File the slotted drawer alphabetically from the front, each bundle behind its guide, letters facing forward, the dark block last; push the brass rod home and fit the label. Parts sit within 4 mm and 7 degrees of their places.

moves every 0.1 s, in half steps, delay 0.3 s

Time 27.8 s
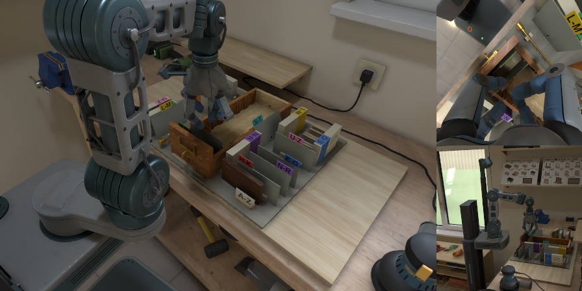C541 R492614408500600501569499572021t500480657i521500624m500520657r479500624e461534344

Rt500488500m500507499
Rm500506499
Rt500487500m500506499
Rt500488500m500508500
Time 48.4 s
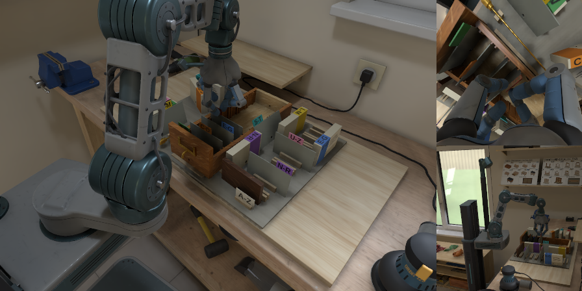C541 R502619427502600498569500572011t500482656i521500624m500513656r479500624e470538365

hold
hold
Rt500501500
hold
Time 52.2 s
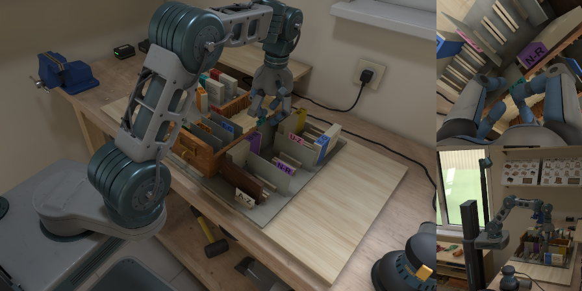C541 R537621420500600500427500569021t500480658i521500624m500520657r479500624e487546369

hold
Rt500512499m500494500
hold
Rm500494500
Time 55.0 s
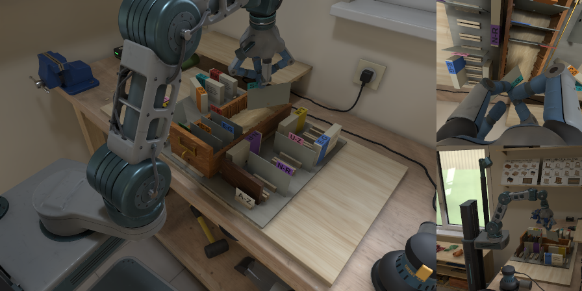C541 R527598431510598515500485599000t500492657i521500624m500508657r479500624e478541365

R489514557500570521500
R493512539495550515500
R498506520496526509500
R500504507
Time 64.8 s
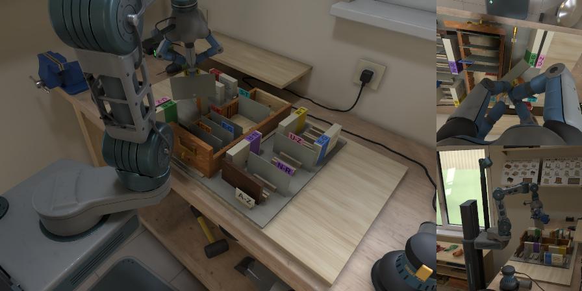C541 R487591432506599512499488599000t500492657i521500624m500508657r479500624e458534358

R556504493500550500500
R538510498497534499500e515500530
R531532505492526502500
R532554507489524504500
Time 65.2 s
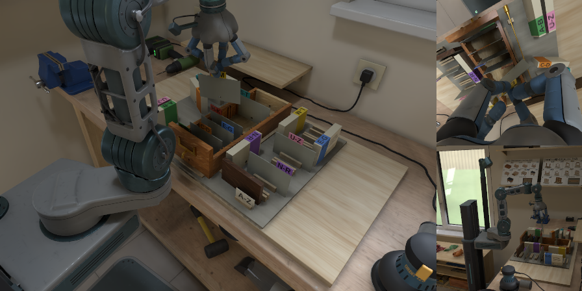C541 R504590429509599509548487587000t500492657i521500624m500508657r479500624e460534363

R531558510487522505500
R524546509489516504500
R513526506494508501500
R505508501498504501500
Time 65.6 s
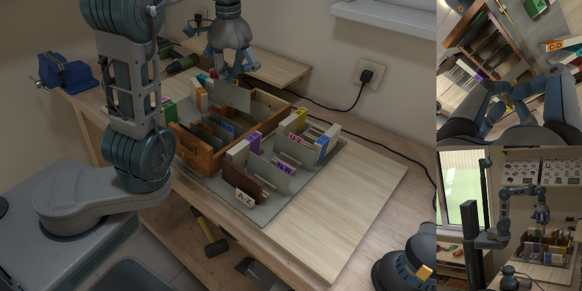C541 R511598430508600501565494576000t500492657i521500624m500508657r479500624e465535372

hold
hold
R501506502500498500500
R502510503500496500500
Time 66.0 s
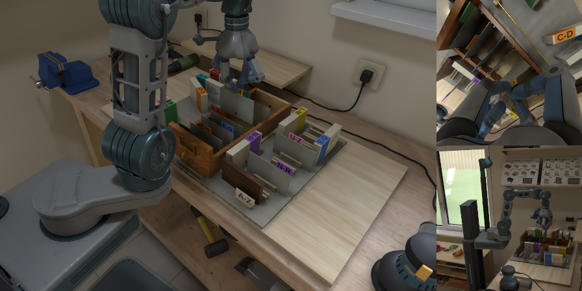C541 R513603431505600496570499572000t500492657i521500624m500508657r479500624e467535376

R502514503
R498514504
R494514506
R496516505
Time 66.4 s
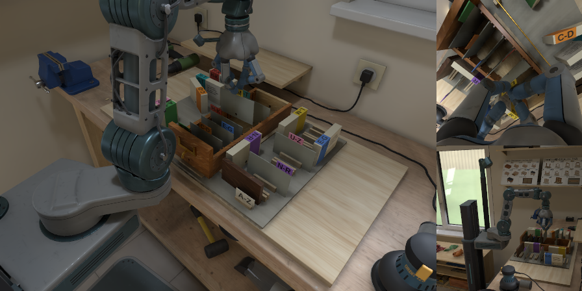C541 R514604431505600496569499573000t500492657i521500624m500508657r479500624e468536376

R500522500501500502500
R503526494502500503500
R504530491505500504500
R503530494505500504500
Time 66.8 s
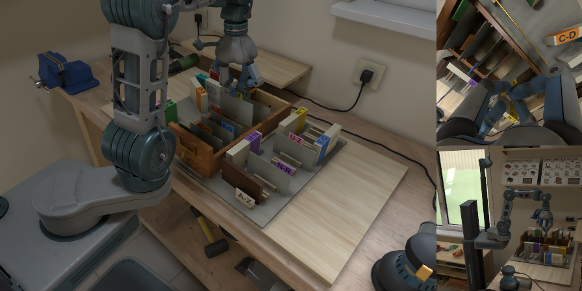C541 R513608432505600496568499573000t500492657i521500624m500508657r479500624e468536376

R502530496503500505500
R502528496503500505500
R502520496
R502512496
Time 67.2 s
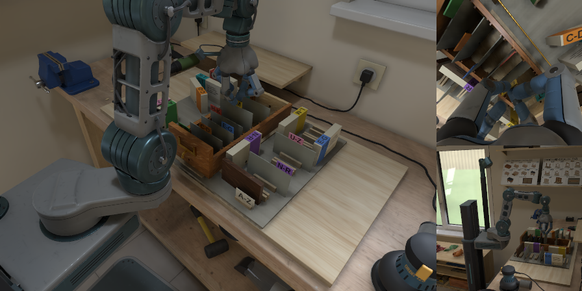C541 R513614431503600499569499573000t500492657i521500624m500508657r479500624e470536375

R500506500501500502500
hold
hold
hold
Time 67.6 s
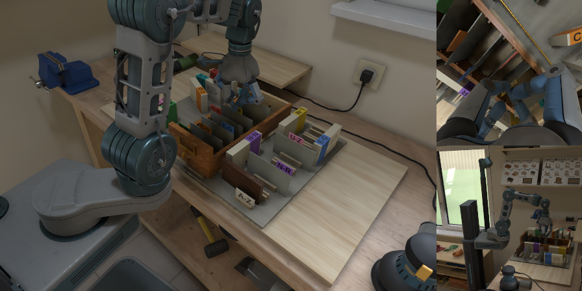C541 R514619430501600500569500573000t500492657i521500624m500508657r479500624e471536374

Rt500491499m500507500
hold
Rt500491499
Rt500491500m500506500
Rt500496501m500507501
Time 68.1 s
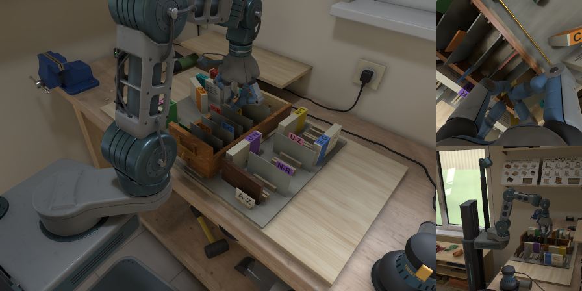C541 R514619430500600500569500573002t500488656i521500624m500509656r479500624e471536374

hold
Rt500501501
hold
hold
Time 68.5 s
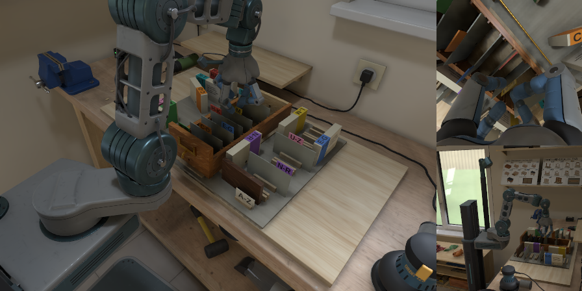C541 R514619430500600500569500573020t500479657i521500624m500518657r479500624e471536374

R503482494
R505466485
R511468468
R520480451
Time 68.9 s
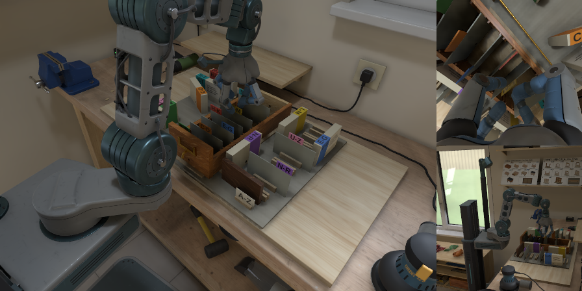C541 R514617430500600500569500573021t500480657i521500624m500520658r479500624e471536374

R532492428
R537500409
R540504398
R542504394e502498443
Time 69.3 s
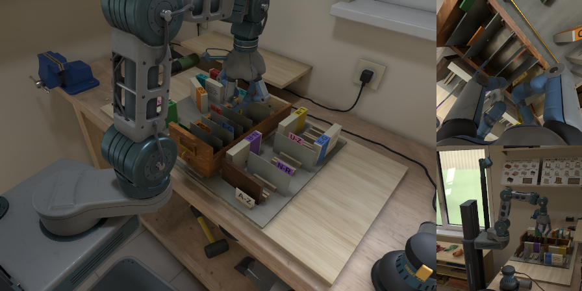C541 R518612420500600500569500573021t500480657i521500624m500520658r479500624e470535367

R543504396
R542504394500502500500
R541504400
R538504406
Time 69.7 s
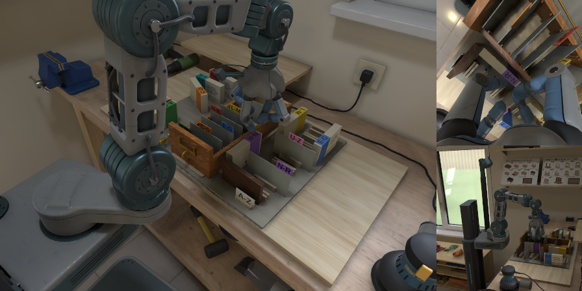C541 R527613397500600500569500573021t500480657i521500624m500520658r479500624e470535356

R530506425
R519508449
R509506476
R503502494
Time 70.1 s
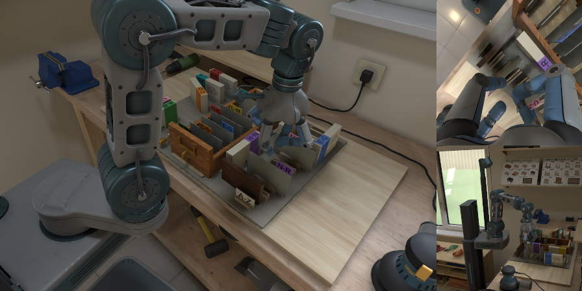C541 R535614378500600501569500572021t500480657i521500624m500520658r479500624e471535348

hold
hold
hold
R500512500
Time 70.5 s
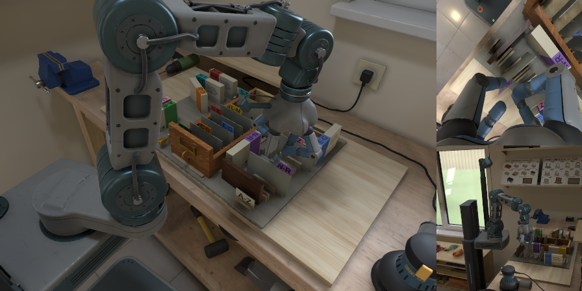C541 R536615374500600500569500572021t500480657i521500624m500520658r479500624e471535347

R500524500
R500528500
R500524500
R500514500
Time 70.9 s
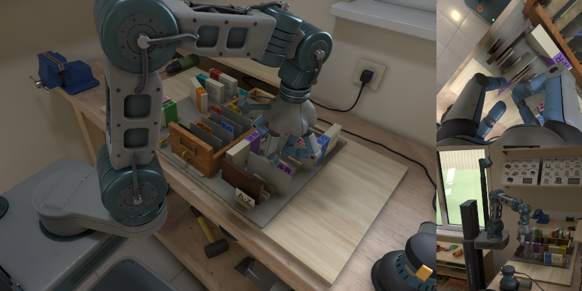C541 R536618374500600500569500572021t500480657i521500624m500520658r479500624e472535348

R500504500
hold
hold
Rt500511500m500494500
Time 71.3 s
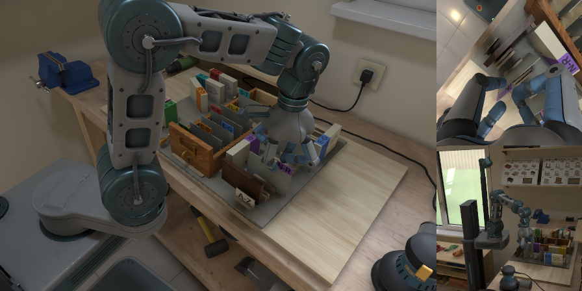C541 R536621374500600500569500572021t500480657i521500624m500520658r479500624e473535348

hold
Rt500510499m500493500
Rm500493499
Rm500492498
Rt500503499
Rt500504499
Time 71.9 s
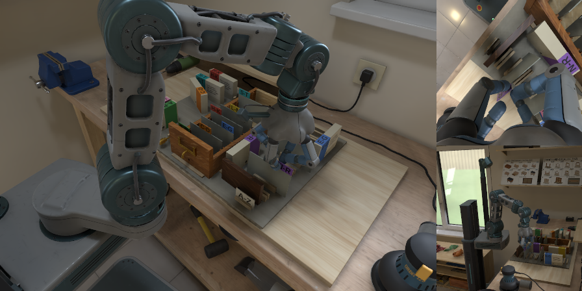C541 R536621374500600500569500572003t500491657i521500624m500513658r479500624e473535348

Rt500505499m500496499
Rt500505498m500494498
Rt500505497m500492497
Rm500490496
Rt500505496m500489494
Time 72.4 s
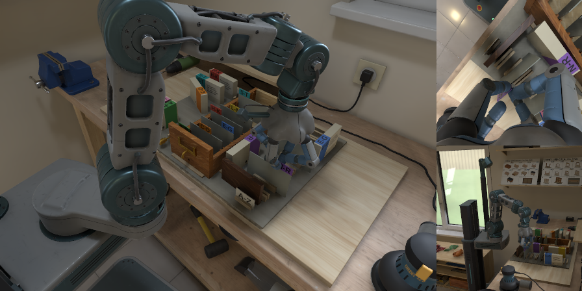C541 R536621374500600500569500572000t500492657i521500624m500509657r479500624e473535348

R500496500t500505496m500488493
R500474500
R499446503
R497418511
R495402524
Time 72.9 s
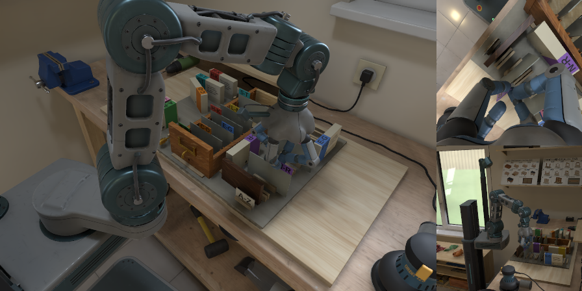C541 R537619374500600500569500572000t500491657i521500624m500507657r479500624e472535348

R487418545502500496500
R478442566505500493500
R472460591507500492500e488500516
R472472607508500493500
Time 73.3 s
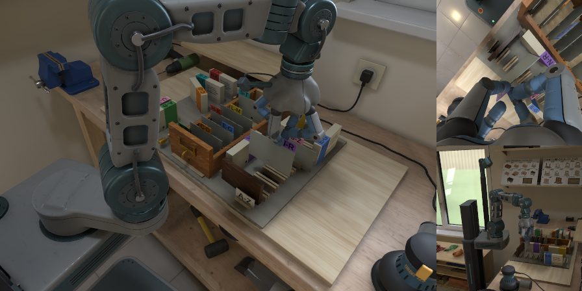C541 R535601380502600501569498572000t500491656i521500624m500507656r479500624e468534349

R477480599509500495500
R479486584508500498500
R481490583507500500500
R482496589507500500500
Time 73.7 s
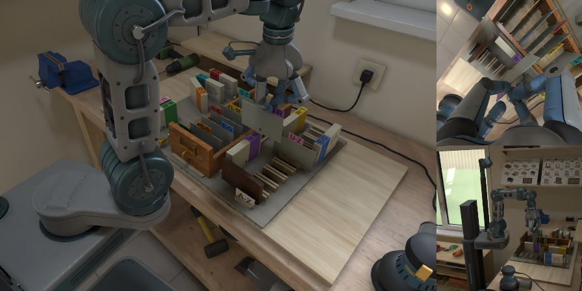C541 R529593402507599507569490572000t500491656i521500624m500507656r479500624e467534354

R486500582505498501500
R488506567505498504500
R496524556501500506500
R501544550496500509500
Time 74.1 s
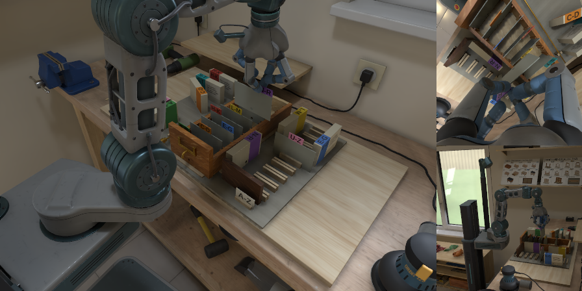C541 R526592418507599510569488571000t500491656i521500624m500507656r479500624e470535362

R502552547494500513500
R504548539494500510500
R503530521497500506500
hold
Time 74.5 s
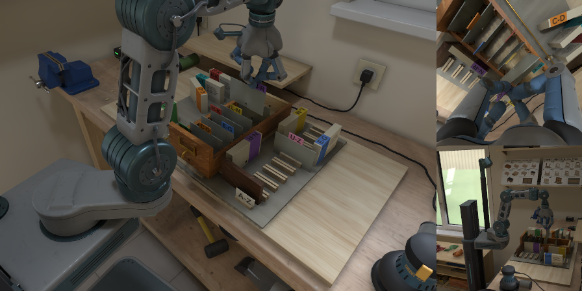C541 R525600429500600508570494572000t500491656i521500624m500507656r479500624e477538372

hold
hold
R506502506503498501500
R508504507505498504500
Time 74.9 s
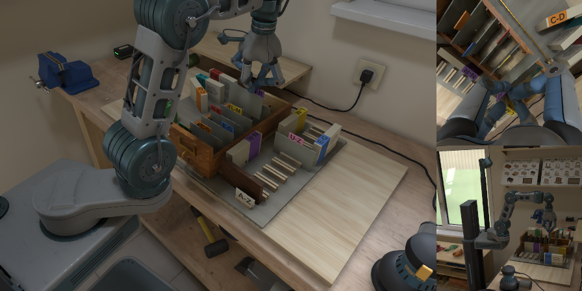C541 R526604432497600506570498572000t500491656i521500624m500507656r479500624e480539376

R507506505
R503506501
R501510497
R504514495
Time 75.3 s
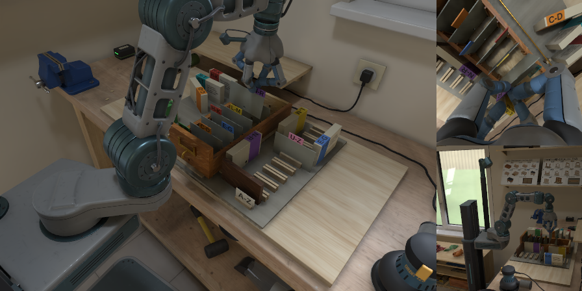C541 R527605433495600508569497572000t500491656i521500624m500507656r479500624e482540377

R506516494
R504518495
R498522501496500498500
R494526506495500496500
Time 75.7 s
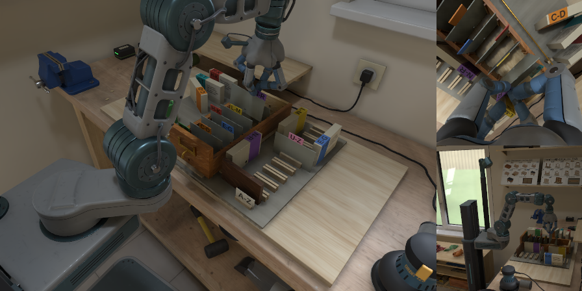C541 R528607432495600508569497572000t500491656i521500624m500507656r479500624e482540376

R491526505494500497500
R492526502493500495500
R495528503493500495500
R498528504495500496500
